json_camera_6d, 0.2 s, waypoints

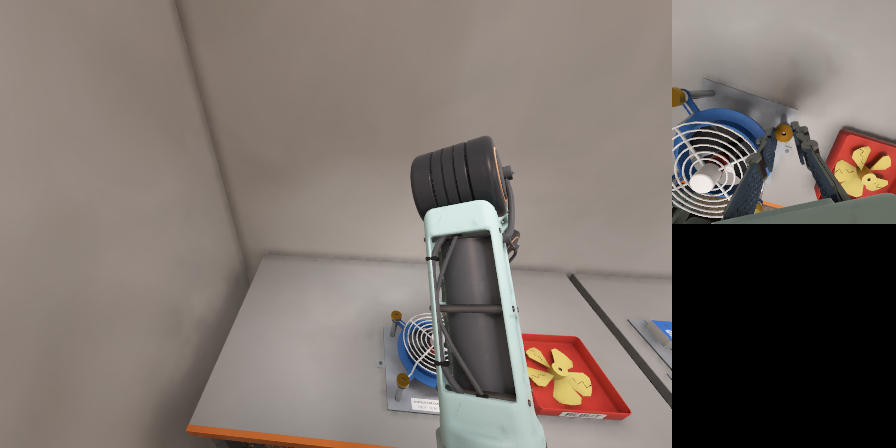R 348 258 763, 0 81 58, 88 -28 39, 27. Base. Camera 1573, 0 -81 -59
{"arm": {"position": [0.348, 0.258, 0.763], "rotation": [-0.482, -0.511, 0.711, 0.876, -0.280, 0.393], "gripper": 0.027}, "base": [0.000, 0.000, 0.000]}

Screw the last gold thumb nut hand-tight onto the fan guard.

{"arm": {"position": [0.348, 0.257, 0.764], "rotation": [0.244, -0.566, 0.788, 0.970, 0.138, -0.202], "gripper": 0.020}, "base": [0.000, 0.000, 0.000]}
